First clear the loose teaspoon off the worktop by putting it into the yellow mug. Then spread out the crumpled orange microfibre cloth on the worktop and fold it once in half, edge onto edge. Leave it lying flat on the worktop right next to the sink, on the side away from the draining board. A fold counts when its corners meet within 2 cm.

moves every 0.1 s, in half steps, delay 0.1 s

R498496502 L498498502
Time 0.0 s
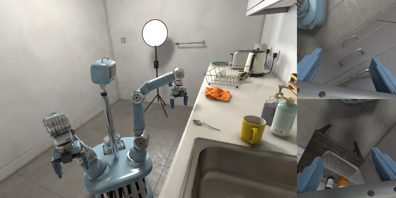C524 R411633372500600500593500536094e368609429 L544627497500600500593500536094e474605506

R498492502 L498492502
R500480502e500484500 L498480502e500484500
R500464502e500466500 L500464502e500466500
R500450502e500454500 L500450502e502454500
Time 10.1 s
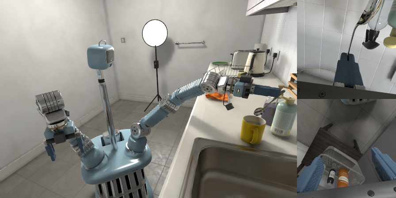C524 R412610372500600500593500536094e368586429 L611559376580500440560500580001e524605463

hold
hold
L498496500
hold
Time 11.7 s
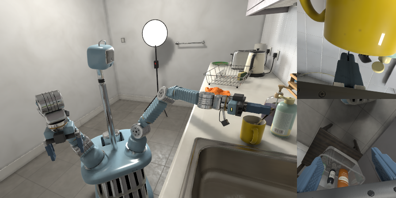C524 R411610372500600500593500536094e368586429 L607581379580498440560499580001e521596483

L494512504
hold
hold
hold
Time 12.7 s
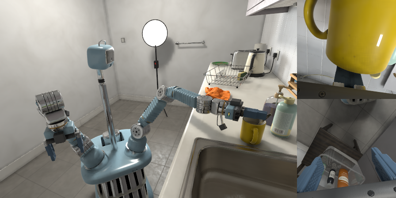C524 R411610372500600500593500536094e368586429 L606583379580498440560500580001e520596484

R512492508502508496460 L498496502500500500524
R527484517504516492460
R555472528506530488460 L494488504
R577464539509544482460 L488478508
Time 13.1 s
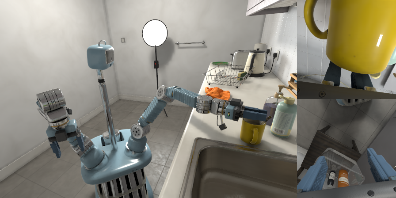C524 R415608374503600502595497530072e369586429 L606583379580498440560500580025e520596484

R594456548511552478468 L475462519
R598454550513556476500 L463450531498500500500
R600452550515556477500 L450444544496498504500
R600452548515558475500 L446452554492496510525
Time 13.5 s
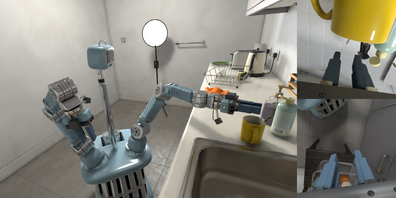C524 R437599384521598506597480488032e377586427 L599575384581498441559501581025e514591488

R602452546513556474500 L453466566481492519500
R602450546513556474500 L469482577469488531500
R604454548515558475500 L487500586456482544500
R602460548517556475500 L499512588450478552500
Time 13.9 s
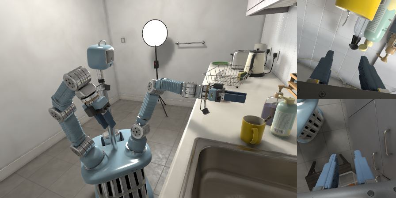C524 R458590393538592503581468450032e385586428 L593571399585503447550528582050e502586497

R602472548523556475500 L502520590446476556500
R604484548529554475500 L504522592446476558500
R604496548533552473500 L504522590446478556500
R608504550535550471500 L502522590444476558500
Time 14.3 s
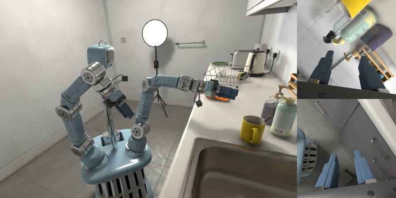C524 R479587402554584502551470419032e391585431 L594576417588520457518571568050e494584503

R608508552537550471500 L501524588446476558500
R606508550537548471500 L499522588446476556500
R600508546537548471500 L501522586446476554500
R592506542535544473500 L499520588444472554500
